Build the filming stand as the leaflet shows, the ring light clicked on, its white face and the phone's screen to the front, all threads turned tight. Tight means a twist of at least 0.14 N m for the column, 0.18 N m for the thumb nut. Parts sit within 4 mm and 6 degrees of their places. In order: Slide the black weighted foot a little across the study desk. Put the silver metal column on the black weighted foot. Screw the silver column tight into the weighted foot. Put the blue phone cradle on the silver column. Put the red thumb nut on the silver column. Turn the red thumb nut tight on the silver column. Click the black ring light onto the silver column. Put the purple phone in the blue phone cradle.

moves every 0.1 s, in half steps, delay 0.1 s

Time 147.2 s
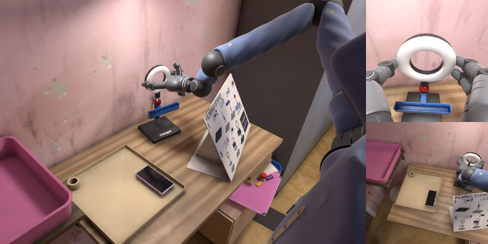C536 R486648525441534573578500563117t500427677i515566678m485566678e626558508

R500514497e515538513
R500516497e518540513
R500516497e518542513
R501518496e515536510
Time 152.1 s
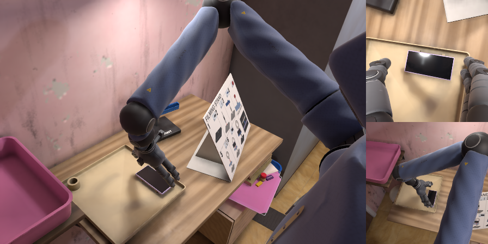C536 R489692440513590541583513446152t500410676i515589678m485589679e534555474

hold
hold
hold
R497514497506504483500e455510463
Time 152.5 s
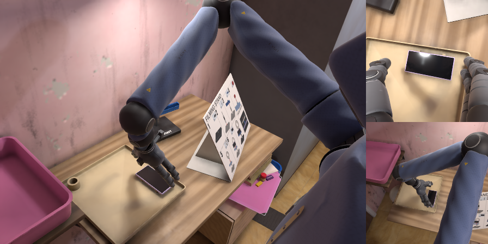C536 R488693441513590541583513446152t500410676i515589678m485589679e534555474

R494532497513508468500e408510414
R489546494515508461500e387518387
R492548494516506462500e391526382
R497548497512504472500e415526401
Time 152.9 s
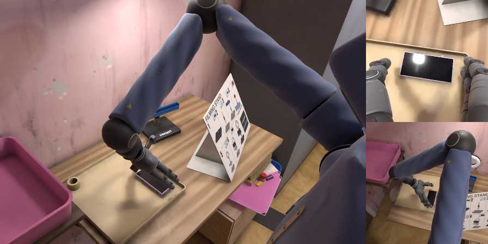C536 R487700441534582547582499442152t500410676i515589678m485589679e514558454

R501544499e447514429
R503530500e476502461
hold
hold
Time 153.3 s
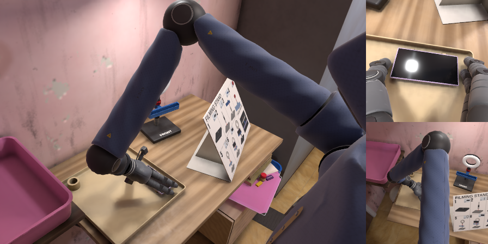C536 R488708441542576549581494441152t500410676i515589678m485589679e507559443

hold
Rt500501500
Rt500510500i500491500m500492499
R500498497t500511500i500488500m500489499
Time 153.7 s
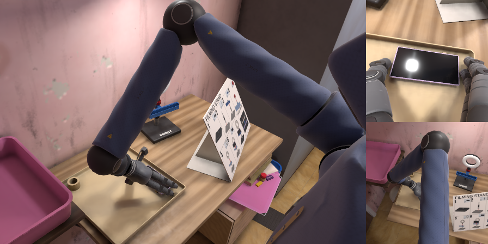C536 R488708441542576549581494441152t500412677i515587679m485588679e507559444

Rt500504500
Rt500497500i500497499m500502499
Rt500506503i500497501m500494502
Rt500522505i500487503m500484504
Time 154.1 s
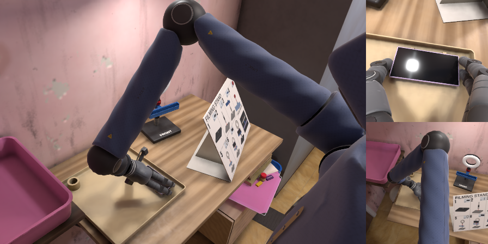C536 R488708441541577549581494441143t500415676i515578678m485583677e507559444

Rt500537504i500475503m500470504
Rm500470504
R500480497t500531503e499478482
R501452499t500527503i500483502m500472504e506440463
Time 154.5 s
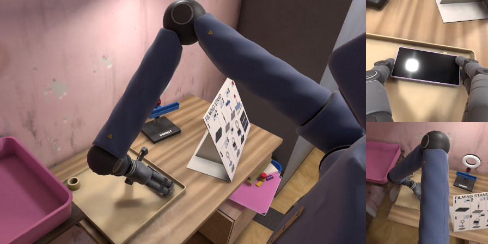C536 R488707441541576549581494441134t500421678i515572680m485582678e507557442

R503416506503506506500t500524503i500485502m500476504e531416481
R507392521507514518500t500521502i500488501m500478503e562408518
R512396547511524534500t500518502i500490501m500481503e591412556
R516416571512536550500t500515502i500492501m500482503e612426586
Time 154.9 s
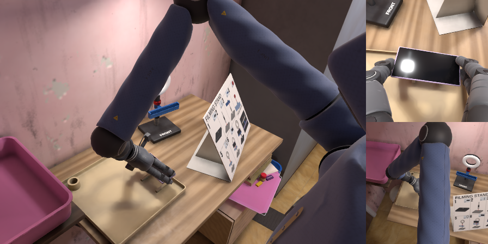C536 R488688446536579549575507434134t500420677i515572680m485582677e519538444

R521436582512544558500t500512502i500494500m500485503e624446602
R521444585512546561500t500509502i500496500m500487503e630456599
R519448577510544557500t500507502i500498500m500488503e623468587
R515456561506538547500t500506501i500499500m500490502e608478571
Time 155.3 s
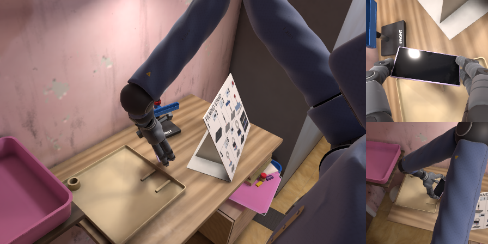C536 R492677463516586548540539417135t500419677i515572679m485582677e545527464

R512462553504534541500t500505501i500501500
R512464553502532540500t500504501m500491502e598506572
R515460564501540547500i500502500e619516582
R519458577499546554500e637516581
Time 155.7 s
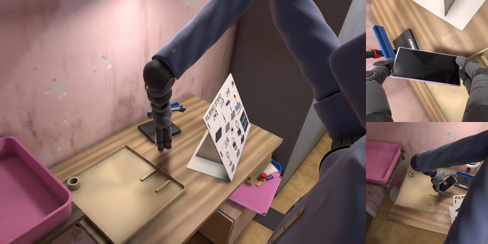C536 R494669476501588547503547412136t500419677i515573680m485582677e568527479

R520458581495548558500t500505501m500489502e649520573
R520458578492548558500t500508502i500498500m500487503
R517460575489546555500i500497500
R519464574488544554500t500510502i500496500m500486503
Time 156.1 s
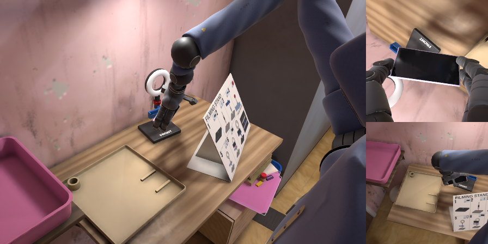C536 R497662491483588545460536416136t500419677i515573680m485582677e591530489

R507476579487540549500e634562551
R492494589485536545500t500509501i500498500m500488502e608570545
R478512583490524532500t500507501i500499500e566576542
R471524562497512517500t500506501m500489502e528578540
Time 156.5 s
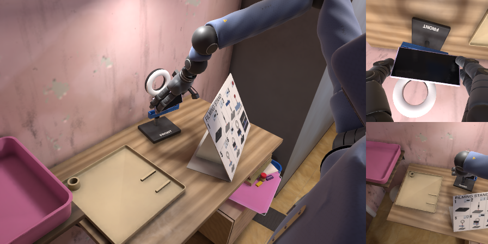C536 R497659509467584543430509430135t500419677i515571679m485582677e618541500

R477520534t500505501i500501500m500491502e505560528
R487510510t500504501i500503500m500492502
Rt500503501
Rt500502501i500503499m500493502
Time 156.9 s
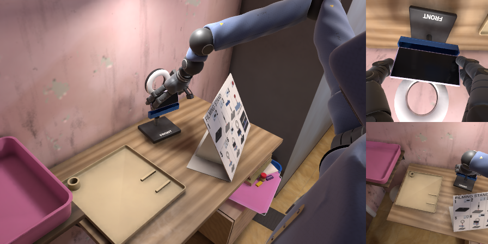C536 R493663516465583544427505432137t500418676i515573679m485582677e621552505

Rt500503501
Rt500506502i500500499m500491502
Rt500507502i500499500
hold
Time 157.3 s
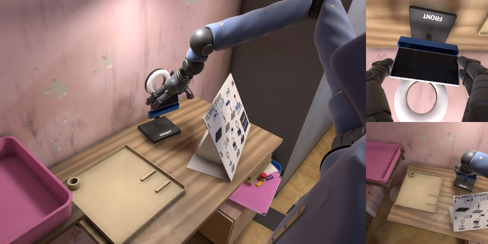C536 R493663516465582544427505431138t500418676i515574678m485581677e621552505

hold
R500498497506500506500e513530513
R501500496514500512500e522554523
R504504496518500516500e525568526
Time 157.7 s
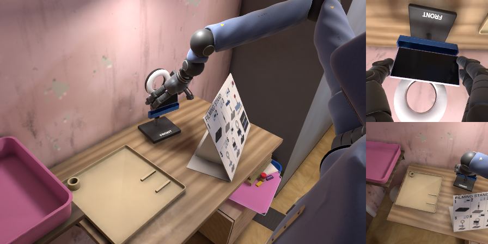C536 R493664516462579547427506432137t500418677i515574679m485581677e622556507

R503504497521500516500e522566523
R501506496518500513500
R500510494513498510500
R500512494508500506500
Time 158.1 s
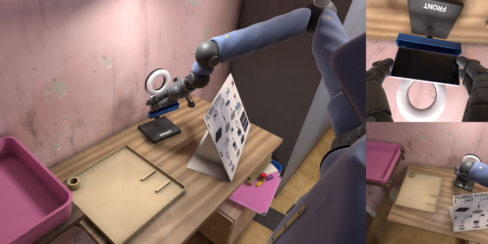C536 R493665516455570556427507432137t500418677i515573679m485581677e624564510

R501516496503500503500
R500510497
hold
hold
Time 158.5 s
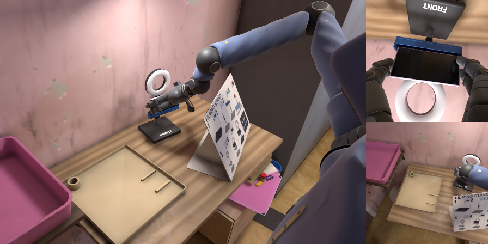C536 R493668516454568557427507432137t500418677i515573679m485581677e624567511

hold
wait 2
R501494496
hold
hold
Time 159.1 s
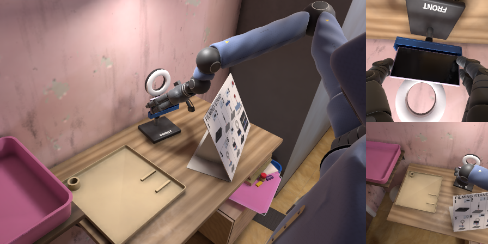C536 R494668516454568557427507432137t500418677i515573679m485581677e625567511

hold
R501502496e508520506
R503506497e507528507
R503508497e508532509
R501506496497500497500e507528507
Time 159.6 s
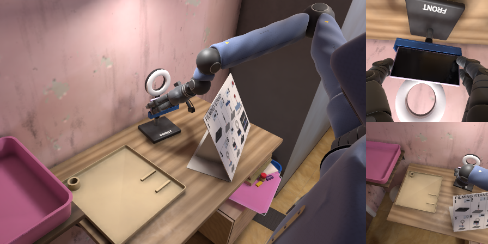C536 R494669516454568557427507432137t500418677i515574679m485581677e625571512

R500504497492500491500
R499502499489500489500i500498501m500490502
R499502499489500489500
R499502499493502493500
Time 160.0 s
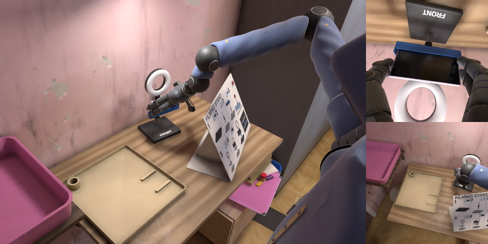C536 R494671516457574552427506431137t500418677i515574679m485581677e625571512

R499502499499502499500t500508501
R500502497504500501500m500489502
hold
Rt500507502m500490502
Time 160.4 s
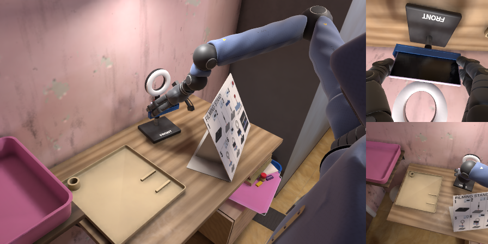C536 R494672516458575551427506431137t500418676i515573679m485582677e624572512

Rt500506502
Rt500505502i500499500m500491502
R499498499t500504501i500500499m500493502
Rt500502500i500501500m500498501
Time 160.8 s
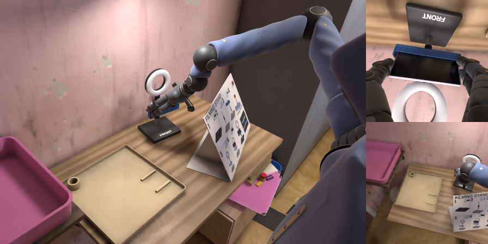C536 R494672516458575551428506431137t500418676i515573679m485582677e624572512

Rt500499500m500501500
Rt500498500i500502501m500502500
Rt500497500i500503501m500503500
Rt500496500i500505500m500504500
Rt500491500i500510500m500508500
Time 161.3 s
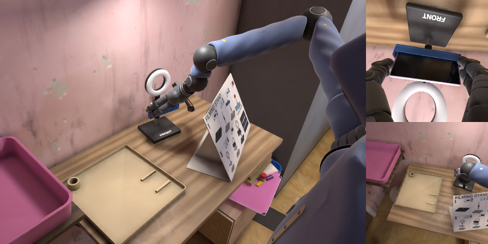C536 R494672516458575551428507431143t500415676i515576679m485585677e624572512

Rt500493501i500514499m500506501
Rt500496500i500511499m500503501
Rm500499501
R504494493
